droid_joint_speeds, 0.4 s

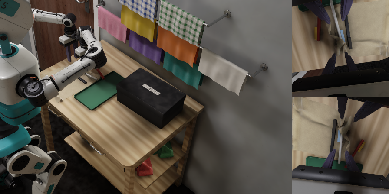R joints 105 12 -108 80 107 -78 -29, 497 -33 64, 0 0 -100, 100 5 0, 40. L joints 89 26 -86 87 89 -94 -30, 501 107 62, 0 0 -100, -100 1 0, 37. Torso joints 282. Base. Camera -542 -1353 1480, 55 46 -70, 69 -72 7

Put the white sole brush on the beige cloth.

[-0.06, 0.00, -0.07, 0.01, -0.03, 0.10, -0.17, 0.78, -0.08, -0.05, -0.04, -0.01, -0.07, 0.08, 0.03, 0.61, -0.007, 0.000, 0.000, 0.000]
